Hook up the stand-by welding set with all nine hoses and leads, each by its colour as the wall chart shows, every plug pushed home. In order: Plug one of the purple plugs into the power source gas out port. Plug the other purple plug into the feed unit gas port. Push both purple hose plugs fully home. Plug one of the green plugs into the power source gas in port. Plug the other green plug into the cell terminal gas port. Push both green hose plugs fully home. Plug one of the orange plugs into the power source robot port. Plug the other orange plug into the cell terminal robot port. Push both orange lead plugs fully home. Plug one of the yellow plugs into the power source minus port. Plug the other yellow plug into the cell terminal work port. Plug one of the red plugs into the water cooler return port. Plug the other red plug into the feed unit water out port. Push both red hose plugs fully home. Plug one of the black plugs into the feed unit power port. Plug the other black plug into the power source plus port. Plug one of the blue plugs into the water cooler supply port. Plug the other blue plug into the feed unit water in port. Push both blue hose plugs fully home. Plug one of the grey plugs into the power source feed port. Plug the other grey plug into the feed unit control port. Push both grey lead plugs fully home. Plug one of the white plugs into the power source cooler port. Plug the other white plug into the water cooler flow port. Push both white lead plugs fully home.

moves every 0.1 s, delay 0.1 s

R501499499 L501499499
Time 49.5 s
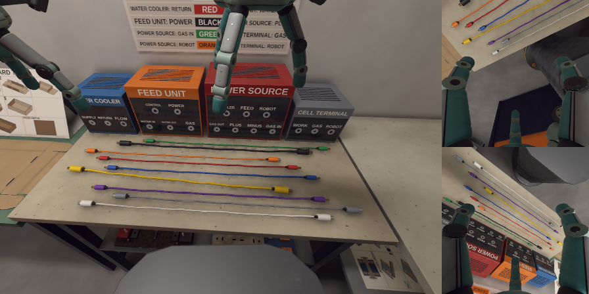C544 R510531319500600500400500498142t500418647i571541647m429541647e575489297 L428536311500600500600500502142t500582647i571459647m429459647e393482250 E499544

E501490
E502467
E503441
E504429
E503439
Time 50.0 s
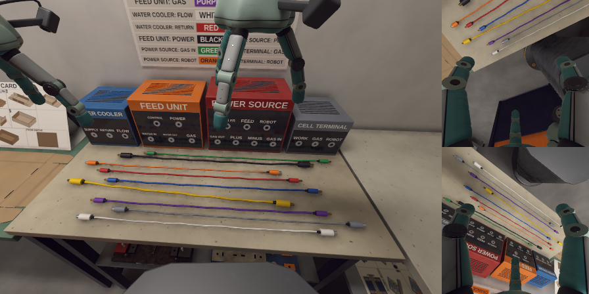C538 R511533318500600500400500499142t500418647i571541647m429541647e575491296 L429538310500600500600500502142t500582647i571459647m429459647e393484249 E499539

hold
hold
hold
hold
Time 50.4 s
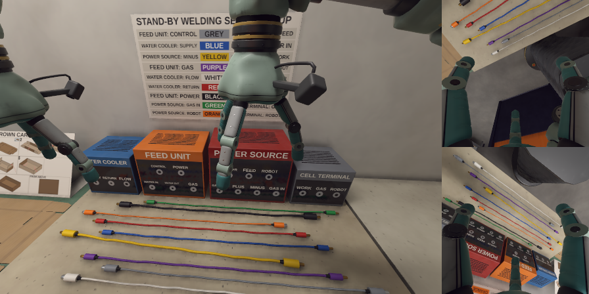C527 R512537317500600499400500500142t500418647i571541647m429541647e576496294 L429542309500600500600500501142t500582647i571459647m429459647e393488249 E500527

hold
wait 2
Re499496496
Re498488487
Re496480478
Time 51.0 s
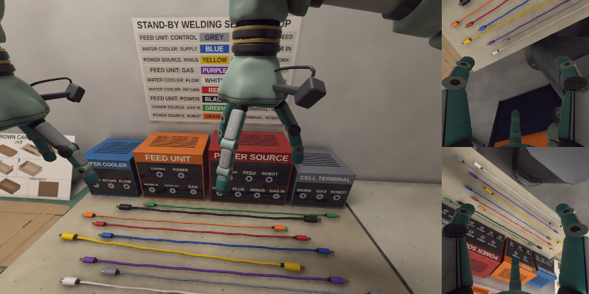C526 R512537317500600499400500500142t500418647i571541647m429541647e576495293 L429543309500600500600500501142t500582647i571459647m429459647e393488249 E500526

Re493475473 L501498498
Re490474470
Re487474469
Re484475468
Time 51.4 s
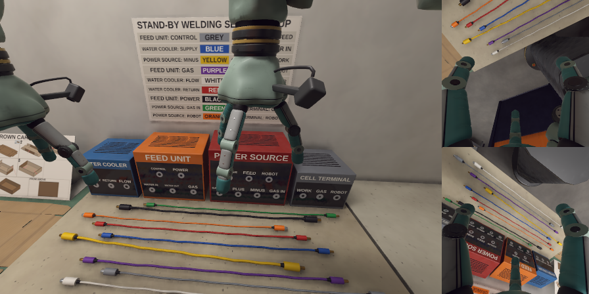C526 R512537317500600499400500500142t500418647i571541647m429541647e574489286 L429542309500600500600500501142t500582647i571459647m429459647e393488249 E500526

Re481476468
Re479477467
R503499499t500504500i497498500m503498500e479481470 Lt500496500i496502500m504502500
R508503504501500501500t500512500i490494500m510494500e492490484 Lt500488500i489506500m511506500
